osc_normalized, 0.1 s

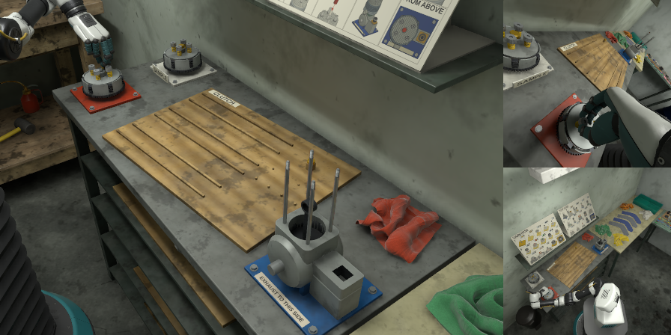R 529 -273 100, 0 0 -100, -50 -87 0, 9, tips 15 34 124, 24 58 125, 6 58 124, -10 43 56, -22 42 51. Base. Camera -761 -871 759, 78 10 -61, 13 -99 0

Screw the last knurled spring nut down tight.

[0.004, 0.004, 0.000, -0.003, -0.009, 0.014, 1.00, -0.012, -0.049, 0.024, 0.005, 0.019, 0.013, 0.003, 0.013, 0.006, 0.000, 0.000, 0.000, 0.000, 0.000, 0.000, 0.000, 0.000, 0.000]
